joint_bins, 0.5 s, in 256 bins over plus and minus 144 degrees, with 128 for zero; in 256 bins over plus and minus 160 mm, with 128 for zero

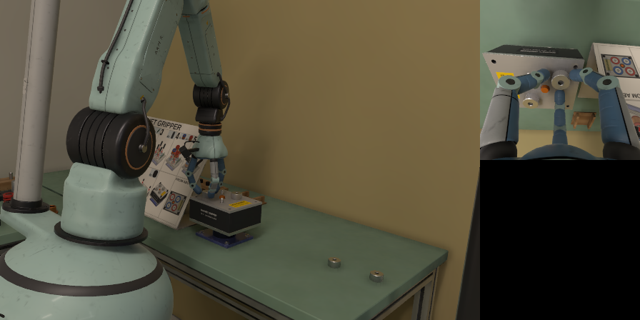R joints -20 13 127 -5 32 -39, 336 129 128, 1 1 -100, 45 89 1, 34, tips 0 -26 147, 22 12 147, -22 12 147. Torso joints 268. Base. Camera -478 -728 472, 72 66 -22, 68 -73 5

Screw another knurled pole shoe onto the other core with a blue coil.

128 128 128 128 128 75 61 128 128 128 128 128 128 128 128 128 128 128 128 128
